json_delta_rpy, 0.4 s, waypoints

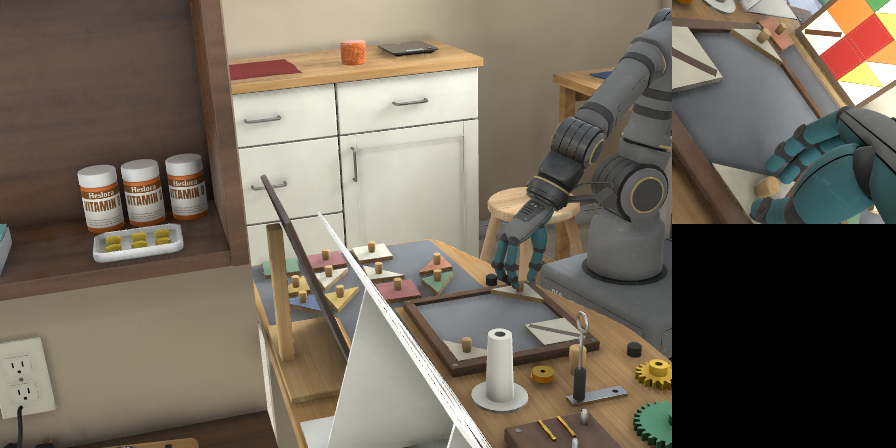R 395 133 38, 3 1 -100, 100 2 3, 22, tips 13 22 105, 20 56 106, 5 57 105. Base. Camera 1101 1042 568, -38 -85 -35, -90 43 -7

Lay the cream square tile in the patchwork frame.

{"arm": {"position": {"x": 13.8, "y": -34.4, "z": 26.3}, "rotation": {"roll": -0.1, "pitch": 0.0, "yaw": -0.5}, "thumb": {"thumb_x": 0.1, "thumb_y": -0.3, "thumb_z": 0.0}, "index": {"index_x": 0.0, "index_y": 0.3, "index_z": 0.0}, "middle": {"middle_x": 1.0, "middle_y": -1.0, "middle_z": 0.0}}}
